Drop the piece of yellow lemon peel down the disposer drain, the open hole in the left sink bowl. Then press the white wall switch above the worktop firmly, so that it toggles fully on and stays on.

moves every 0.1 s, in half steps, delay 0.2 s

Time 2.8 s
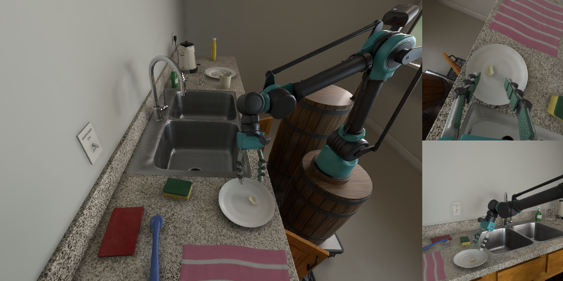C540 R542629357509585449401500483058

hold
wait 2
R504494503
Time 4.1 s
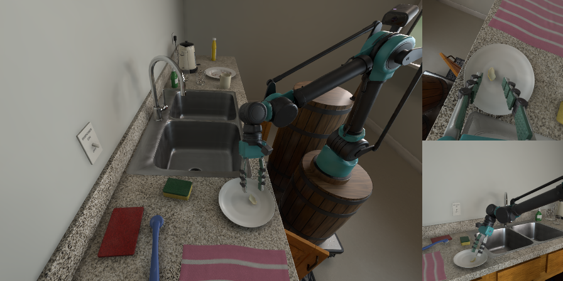C540 R544637352508586450401500485047

R503512494
R503504496
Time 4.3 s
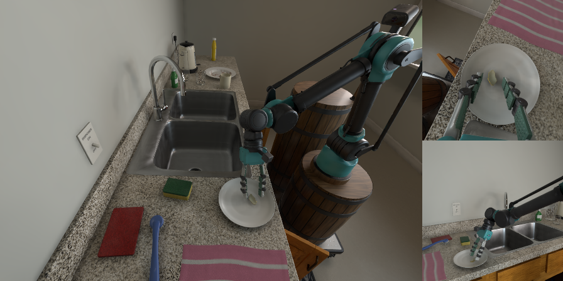C540 R545641350508586450401500485047

hold
hold
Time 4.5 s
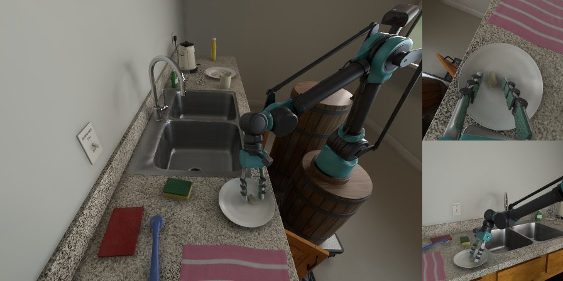C540 R545643349508586450401500485047

hold
R501496502500500500473
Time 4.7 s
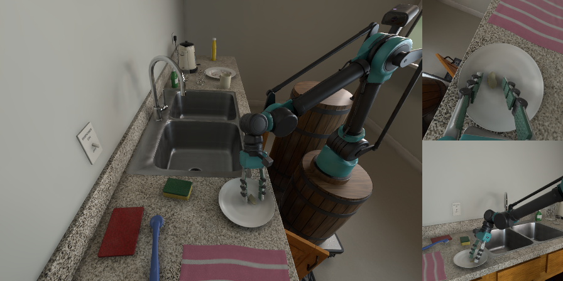C540 R545643349508586450401500485047

hold
hold
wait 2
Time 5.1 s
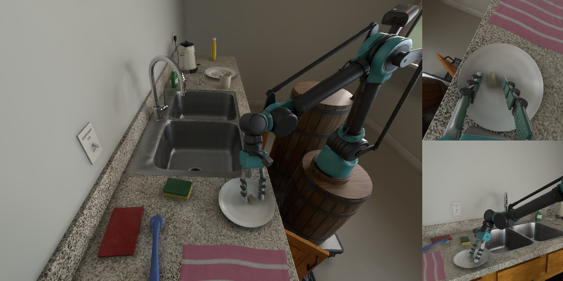C540 R545643349508586450401500485046

hold
hold
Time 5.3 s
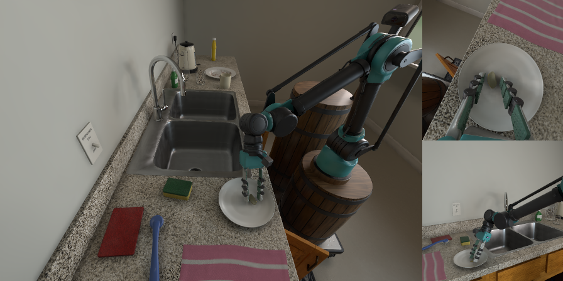C540 R545643349508586450401500485024

hold
hold
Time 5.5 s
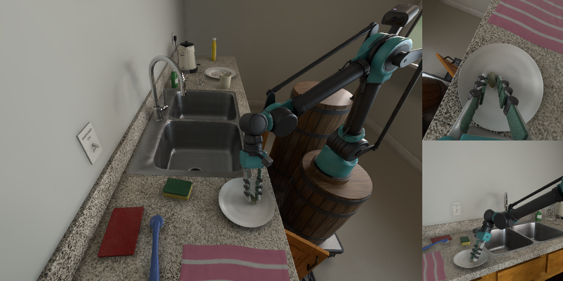C540 R545643349508586450401500485022

hold
R501472502500506500500
R498448508500512500500
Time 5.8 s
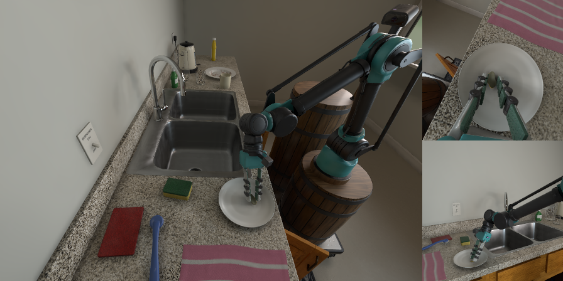C540 R545643349508586450401500485022

R486434525502516499500
R469434544502520499500
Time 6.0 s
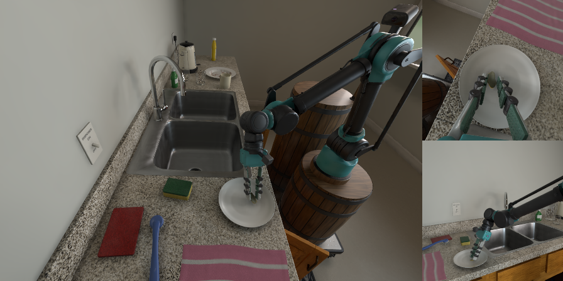C540 R544638349506586450401500489022

R455452560502524499500
R447474571503524501500
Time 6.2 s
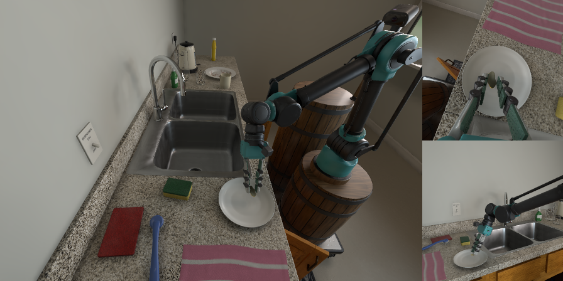C540 R542632352504587450400501494022

R443488576503522501500
R445492575502522499500
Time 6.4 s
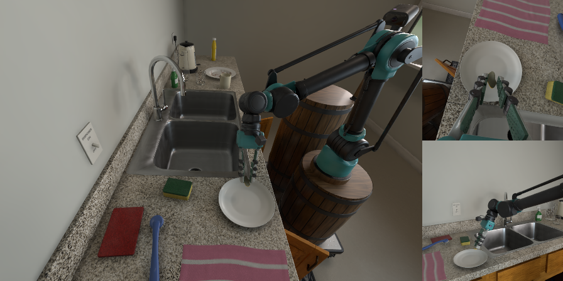C540 R535627361498587451400501506022

R452492567502520499500
R462494552503514501500
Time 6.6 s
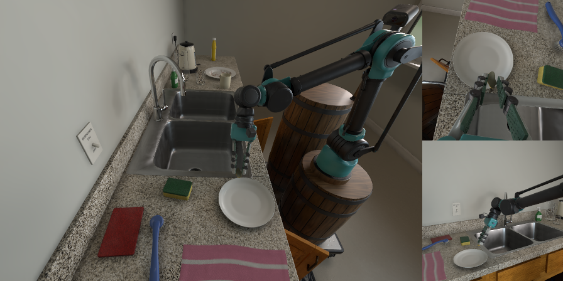C540 R530627368496587451401501512022

R476496536503510501500
R486496521503506501500
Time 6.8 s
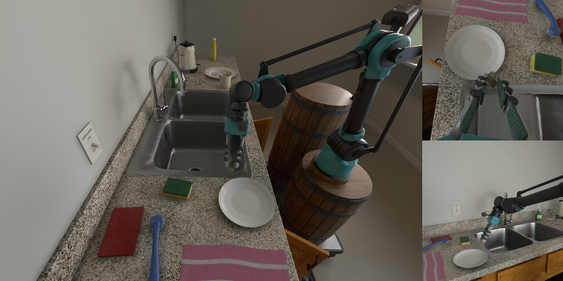C540 R524626376492588453402502519022

R493496513501504502500
R497496506
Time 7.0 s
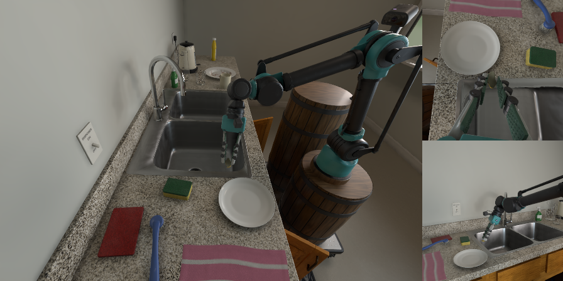C540 R522626378491588454402502522022

hold
R503498501
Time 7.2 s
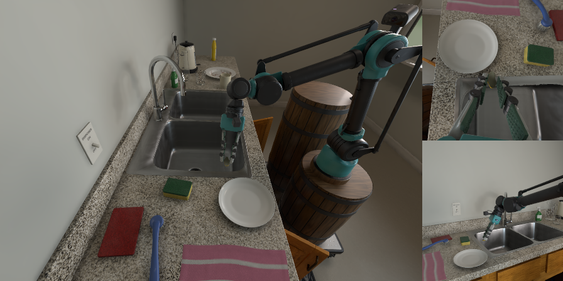C540 R522626379490588453403501523022

hold
hold
R491502514502510499500
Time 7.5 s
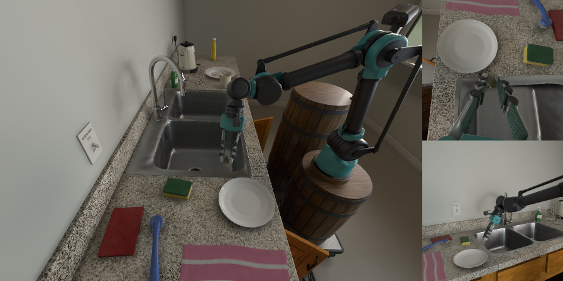C540 R522626379490588454403501523022

R481510528504520498500
R473514539504528498500
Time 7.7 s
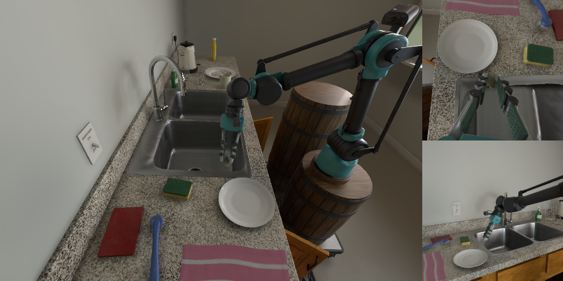C540 R521626379490588454403501524022

R467518545504532498500
R466520547505534497500
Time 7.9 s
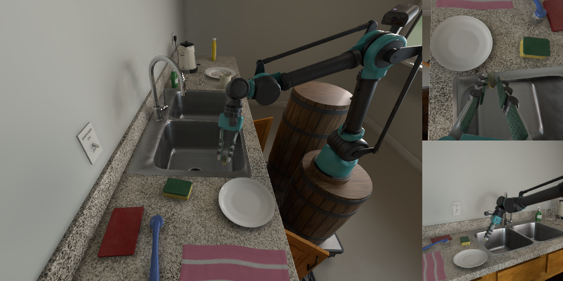C540 R518628384485589457407502535022

R466520550506534499500
R465518548504534500500
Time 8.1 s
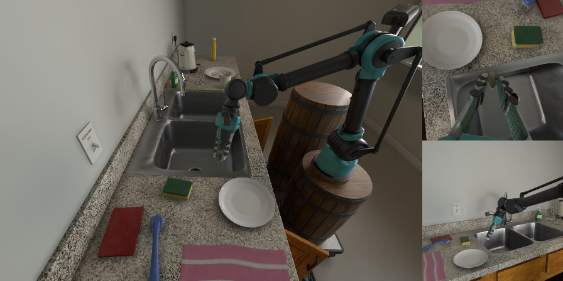C540 R514631389481590460412502547022

R465518548504536498500
R466520550505536497500
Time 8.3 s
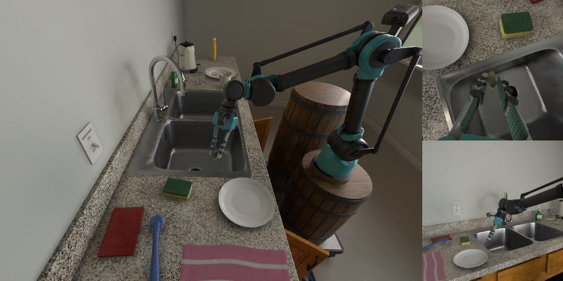C540 R509633394477591465419502558022

R466518547506534499500
R471516543506530499500
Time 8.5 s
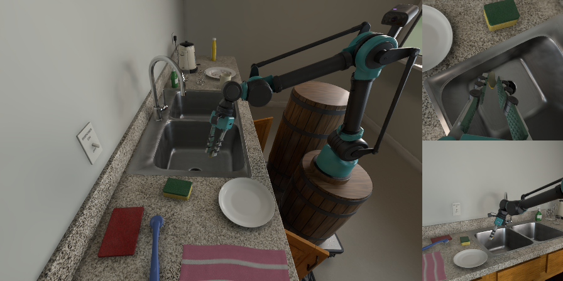C540 R505636400473591470428502569022

R476512536504526500500
R485508526502518499500
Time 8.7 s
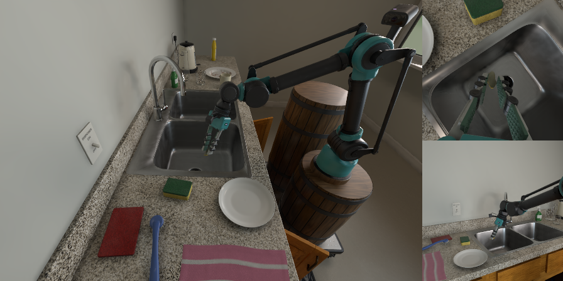C540 R502638403471592473434501575022

R491504516502510499500
R496502509503506501500
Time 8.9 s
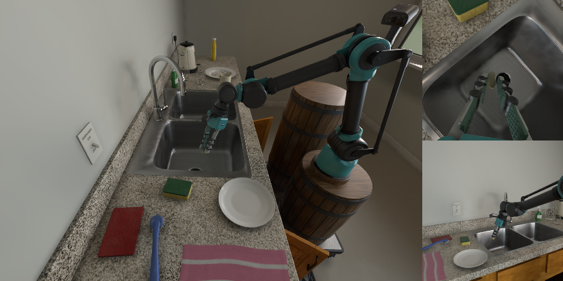C540 R500639407469592477441500581022

hold
R503496501500502500500
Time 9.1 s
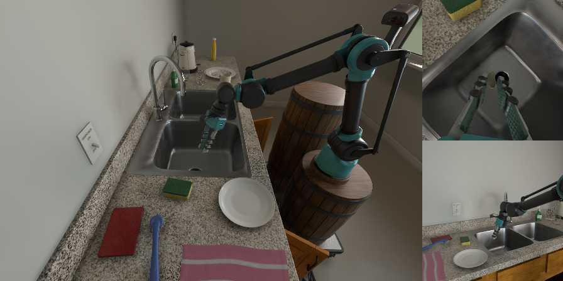C540 R499640409469593479444500583022

R501496502
hold
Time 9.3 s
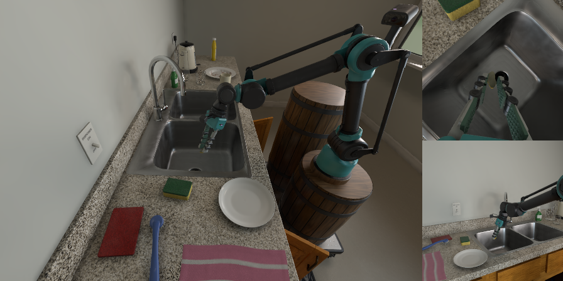C540 R499640409469593479445500583022

hold
R487504518500502500500
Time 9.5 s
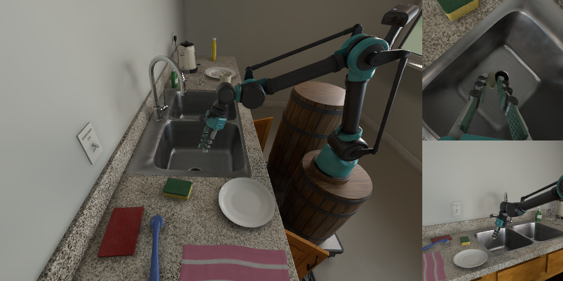C540 R499640409469593479445500583022

R473518535500506500500
R471546538502508499500
